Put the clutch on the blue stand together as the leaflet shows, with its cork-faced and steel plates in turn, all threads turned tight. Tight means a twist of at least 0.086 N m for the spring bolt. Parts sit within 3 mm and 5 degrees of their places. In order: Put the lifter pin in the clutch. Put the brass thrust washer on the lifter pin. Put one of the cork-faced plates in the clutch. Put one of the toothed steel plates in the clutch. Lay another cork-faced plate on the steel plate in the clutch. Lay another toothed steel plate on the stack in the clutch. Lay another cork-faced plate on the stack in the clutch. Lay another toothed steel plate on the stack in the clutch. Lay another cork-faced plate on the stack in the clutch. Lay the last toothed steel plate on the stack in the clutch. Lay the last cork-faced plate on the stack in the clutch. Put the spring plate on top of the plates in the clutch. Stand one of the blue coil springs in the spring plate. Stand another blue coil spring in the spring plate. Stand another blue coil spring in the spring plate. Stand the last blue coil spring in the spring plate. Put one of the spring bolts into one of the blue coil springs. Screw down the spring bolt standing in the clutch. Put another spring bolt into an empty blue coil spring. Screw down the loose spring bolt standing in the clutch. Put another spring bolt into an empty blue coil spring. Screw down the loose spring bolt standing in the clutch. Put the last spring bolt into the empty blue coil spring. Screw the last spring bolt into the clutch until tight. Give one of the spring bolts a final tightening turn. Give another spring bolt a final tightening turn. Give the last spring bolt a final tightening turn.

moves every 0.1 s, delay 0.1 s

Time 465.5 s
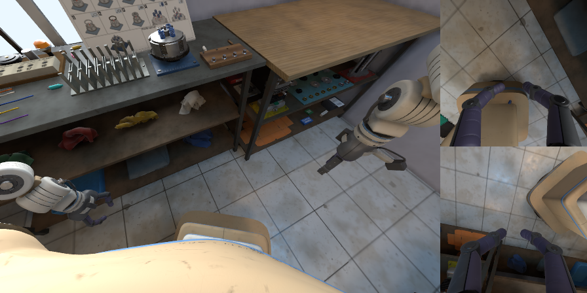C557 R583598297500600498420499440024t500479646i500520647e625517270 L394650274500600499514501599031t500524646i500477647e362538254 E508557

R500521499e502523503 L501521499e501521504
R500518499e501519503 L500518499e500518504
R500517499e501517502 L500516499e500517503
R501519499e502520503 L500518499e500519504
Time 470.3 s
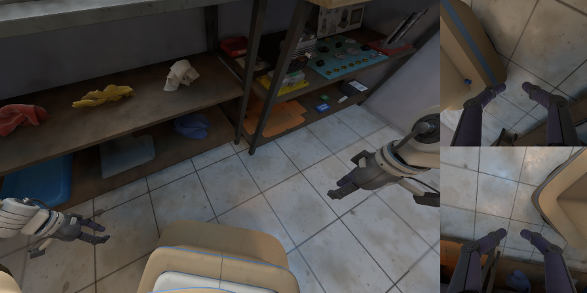C557 R581594280500600499420500440024t500479646i500520647e627513259 L402646255535593490418535544028t500523646i500479647e361528250 E508557

L512500497489476495500
L515500498485478497500
L519501498481482498500
L521502498477485499500
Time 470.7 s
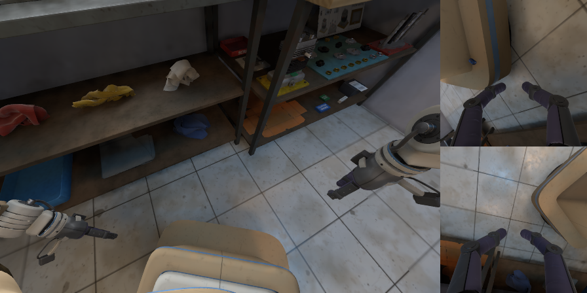C557 R581594280500600499420500440024t500479646i500520647e627513259 L409647254544589484411545507028t500523646i500479647e361534249 E508557

L522502498475487499500
L523502497475487499500
L525502497475487499500
L526503497474487499500
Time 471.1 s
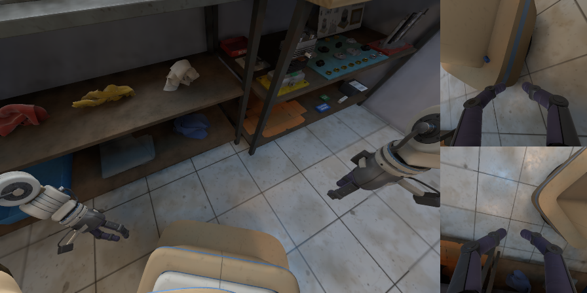C557 R581594280500600499420500440024t500479646i500520647e627513259 L419648252551578463414543472028t500523646i500479647e364552249 E508557

L526503497474487498500
L525503496475487498500e521537516
L526503496474486499500e522530520
L525503497475487499500e522524522
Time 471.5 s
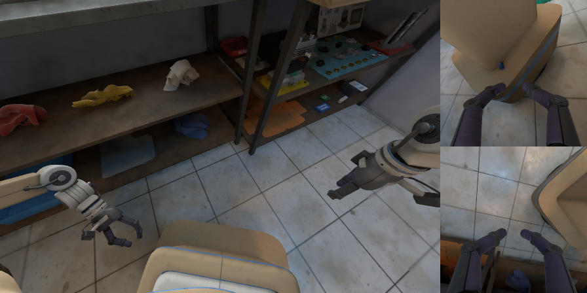C557 R581594280500600499420500440024t500479646i500520647e627513259 L429649251561561449423531445028t500523646i500479647e370565252 E508557

L525504496475487499500e523521522
L524505495476487499500e523519520
L521506495481489499500e522517515
L519508493486492500500e519517510
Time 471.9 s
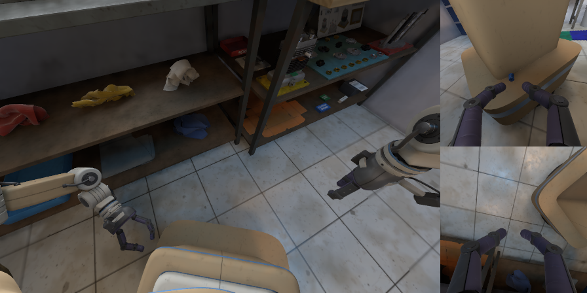C557 R581594280501600499420500440024t500479646i500520647e627513259 L441651249573538443437505422028t500523646i500479647e382576263 E508557

L517511491493496500500e515515503
L517514489
L515515488
L513514490
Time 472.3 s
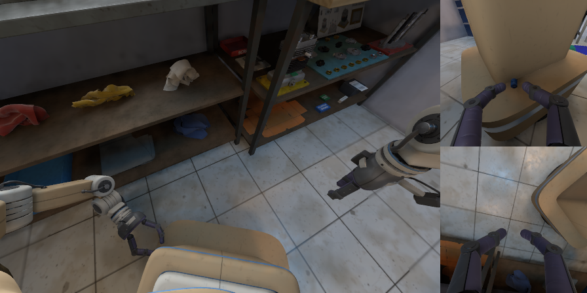C557 R581594280500600499420500440024t500479646i500520647e627513259 L448657244575534444440500420028t500523646i500479647e387582263 E508557

L507507494
hold
L500499499
hold
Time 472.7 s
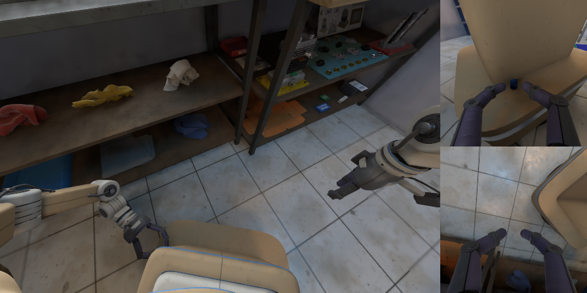C557 R581594280500600499420500440024t500479646i500520647e627513259 L450659243575534444440500420028t500523646i500479647e389583262 E508557

L500499500
hold
L502501499500501500500
L505506497500502500500
L507509495500502500500
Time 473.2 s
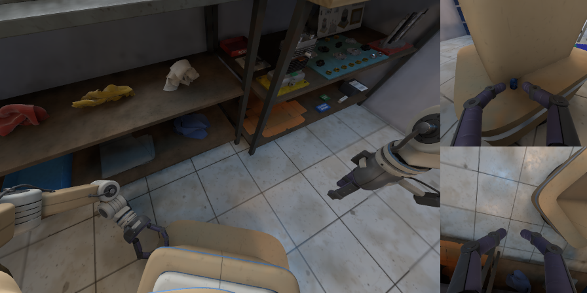C557 R581594280500600499420500440024t500479646i500520647e627513259 L450660243575534443439500421028t500523646i500479647e391585263 E508557

L507510494500502500500
L508508495500502500500
L508505495
L506503495
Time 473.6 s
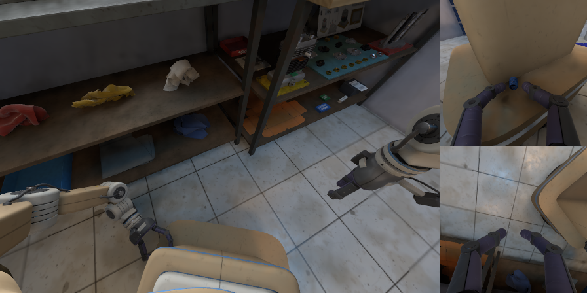C557 R581594280500600499420500440024t500479646i500520647e627513259 L453664241573534441437500422028t500523646i500479647e395587264 E508557

L505501495
L503500496
hold
hold
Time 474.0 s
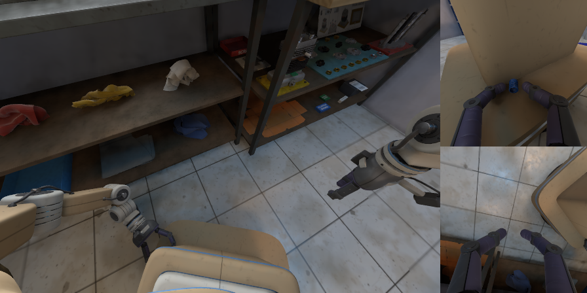C557 R581594280500600499420500440024t500479646i500520647e627513259 L455665239573534441437500422028t500523646i500479647e396589263 E508557

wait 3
L500499500
hold
L500499500
hold
hold
L500498500t500496500i500505500
hold
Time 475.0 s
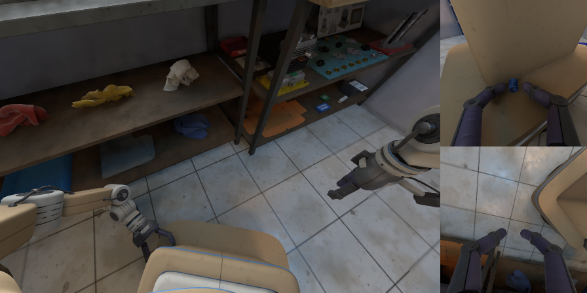C557 R581594280500600499420500440024t500479646i500520647e627513259 L455666239573534441437500422026t500522646i500479647e396589263 E508557

Lt500496500i500505500
Lt500496500i500506500
Lt500496500i500505500
Lt500496500i500506500
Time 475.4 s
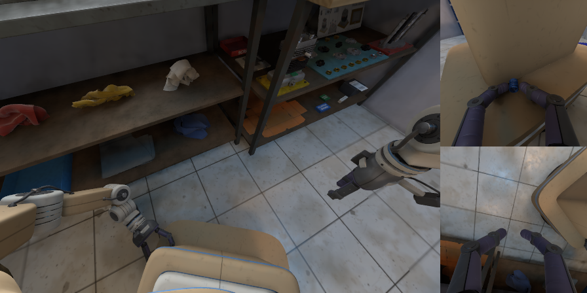C557 R581594280500600499420500440024t500479646i500520647e627513259 L455665239573534441437500422015t500517646i500486647e396588263 E508557

Lt500499500i500502499
Lt500497499i500507497
Lt500494497i500511495
Lt500491496i500513494
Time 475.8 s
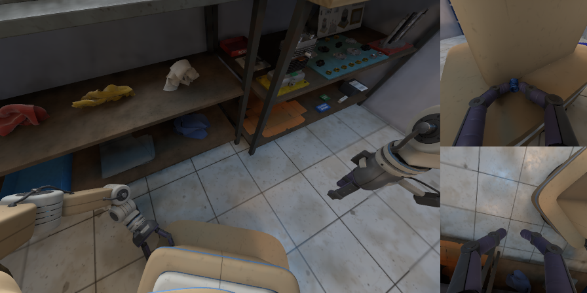C557 R581594280500600499420500440024t500479646i500520647e627513259 L455665239573534441437500422012t500516646i500487646e396588263 E508557

Li500512495
Li500512495
hold
L499498501
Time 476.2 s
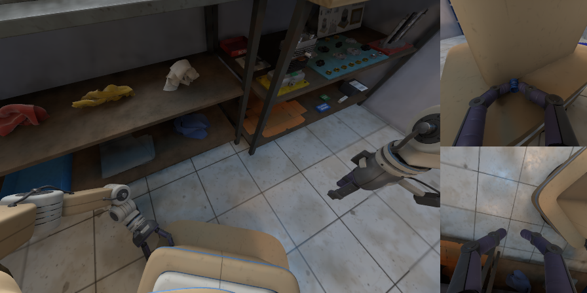C557 R581594280500600499420500440024t500479646i500520647e627513259 L455665239573534441437500422011t500516645i500488646e396588263 E508557

L498497502
L497496502
L497495502t500496499i500506498
L497494502t500501501i500499501
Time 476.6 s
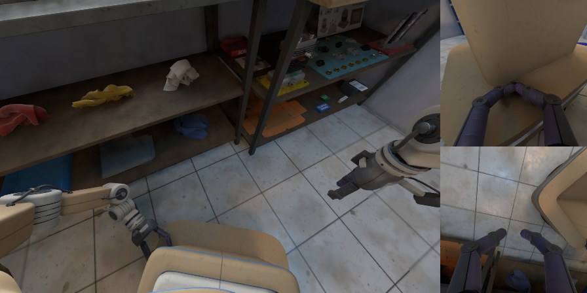C557 R581594280500600499420500440024t500479646i500520647e627513259 L454664240573534441437500422000t500510643i500496643e395588263 E508557

L497493502t500500501i500501501
L497492502t500500502i500498503
L497492502i500499503
Lt500498501i500501502
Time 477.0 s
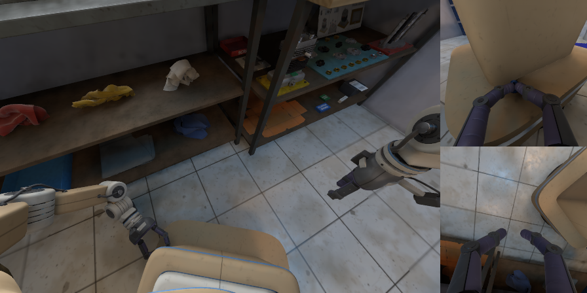C557 R581594280500600499420500440024t500479646i500520647e627513259 L453662241573534441437500422000t500511645i500494646e392586263 E508557

L499497500t500496501
hold
Lt500495500
Lt500498499i500505498
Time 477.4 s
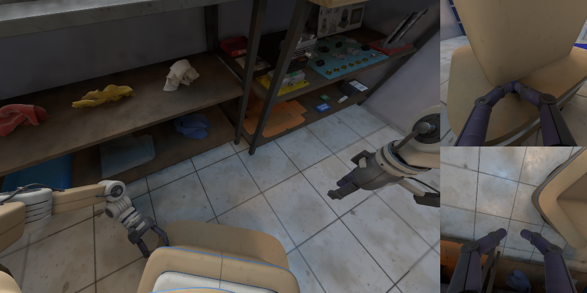C557 R581594280500600499420500440024t500479646i500520647e627513259 L452661241573534441437500422000t500507647i500494647e392586263 E508557

Lt500502499i500501499
Lt500508499i500493499
Lt500512500i500487500
Lt500510500i500487500
Li500491500
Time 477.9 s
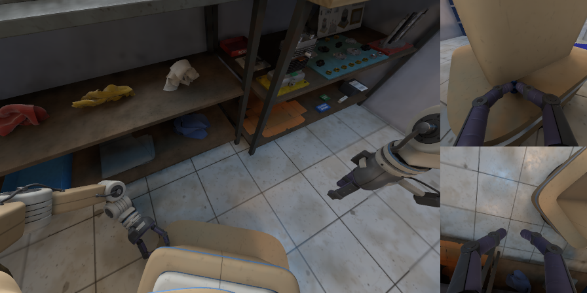C557 R581594280500600499420500440024t500479646i500520647e627513259 L452661241573534441437500422013t500517646i500487647e392586263 E508557

hold
hold
hold
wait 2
Le499496505
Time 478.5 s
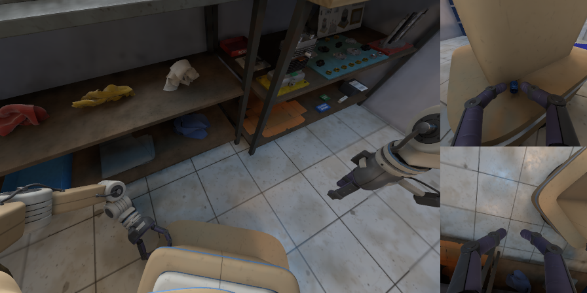C557 R581594280500600499420500440024t500479646i500520647e627513259 L452661241573534441437500422023t500520646i500480647e392586263 E508557

Le497493508
Le497493508
L502501498500501500500
L504504496500503500500
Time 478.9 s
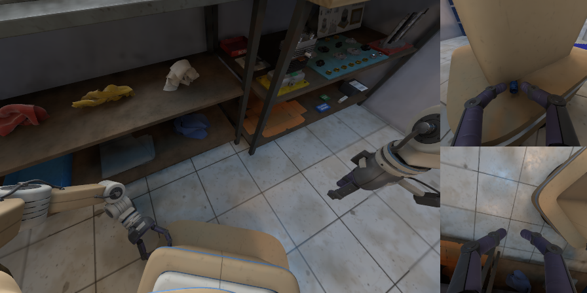C557 R581594280500600499420500440024t500479646i500520647e627513259 L452662241573534441437500422023t500520646i500480647e391583266 E508557

L506506496501504500500
L506506495501503501500
L505505495500502501500
L504504496
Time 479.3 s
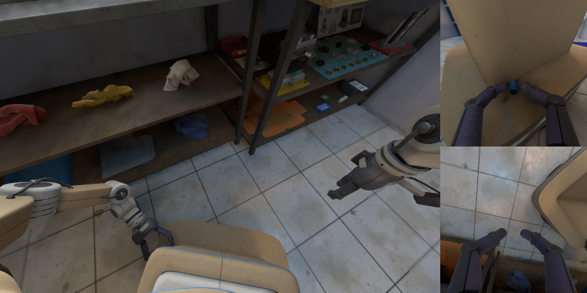C557 R581594280500600499420500440024t500479646i500520647e627513259 L455664239570534438433500425023t500520646i500480647e396586267 E508557

L503502497e503500503
hold
hold
Lt500499500i500501500
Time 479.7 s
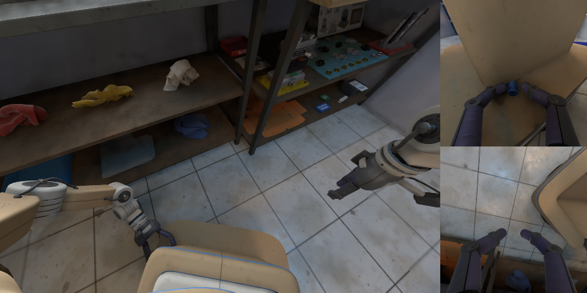C557 R581594280500600499420500440024t500479646i500520647e627513259 L455666238570534437433500426023t500520646i500480647e396586268 E508557

Lt500495500i500505500
hold
Lt500495500i500505500
Lt500495500i500505500
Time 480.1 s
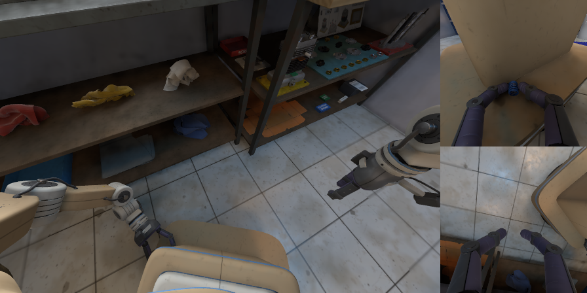C557 R581594280500600499420500440024t500479646i500520647e627513259 L455666239570535437433500426015t500516646i500484647e396586268 E508557

Lt500499499i500502499
Lt500497499i500505498
hold
Lt500496499i500506498
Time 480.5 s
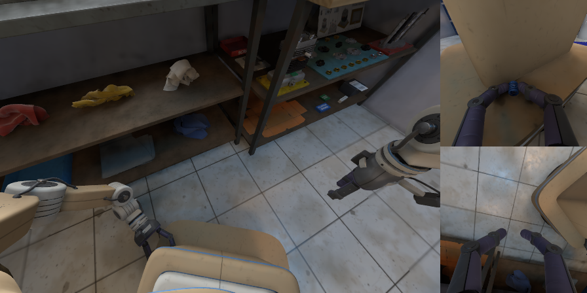C557 R581594280500600499420500440024t500479646i500520647e627513259 L455666238570535437433500426013t500515646i500485647e396586268 E508557

L499498501
L496498504
L494499505
L495499505
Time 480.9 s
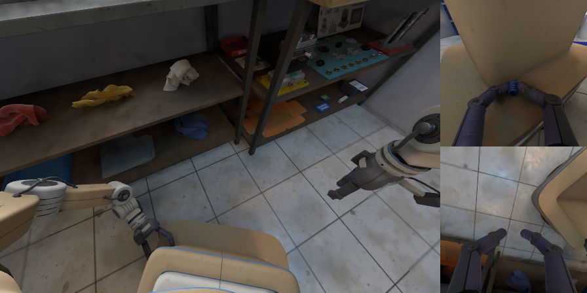C557 R581594280500600499420500440024t500479646i500520647e627513259 L454665240570534437433500426013t500515646i500485647e396585269 E508557

L495499505
L494499505
L494499505
L494498505
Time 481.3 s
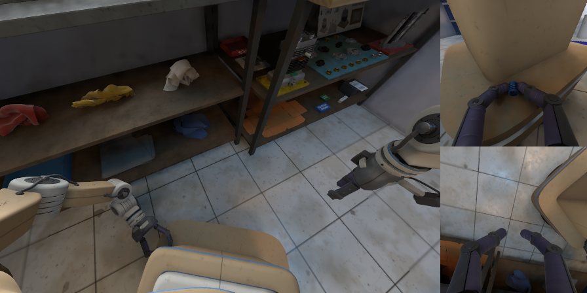C557 R581594280500600499420500440024t500479646i500520647e627513259 L452666242570534437433500426013t500515646i500485647e397585270 E508557

L494498505
L494499505
L496499503
hold
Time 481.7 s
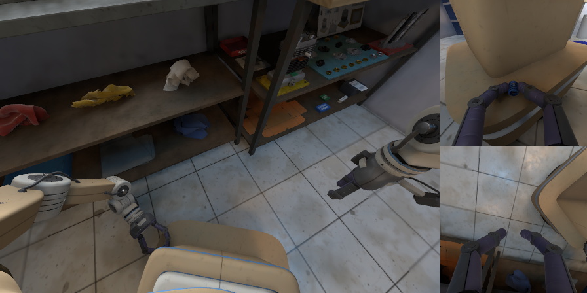C557 R581594280500600499420500440024t500479646i500520647e627513259 L449666244570534437433500426013t500515646i500485647e398585271 E508557

hold
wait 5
L500497499
L500496499
L500496499
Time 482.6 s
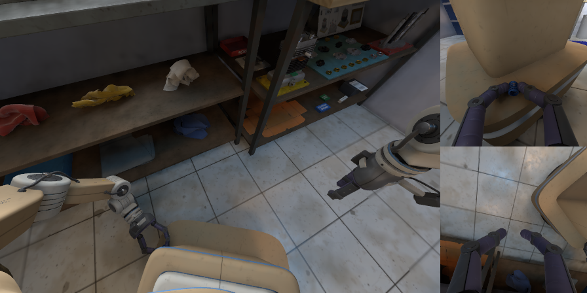C557 R581594280500600499420500440024t500479646i500520647e627513259 L449665244570534437433500426013t500515646i500485647e397584271 E508557

L500496500
hold
hold
hold
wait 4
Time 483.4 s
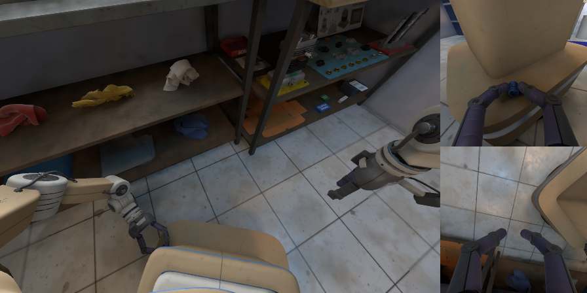C557 R581594280500600499420500440024t500479646i500520647e627513259 L449664244570534437433500426013t500515646i500485647e396584271 E508557

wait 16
L498492502
L495486504
L493483505
L493484505
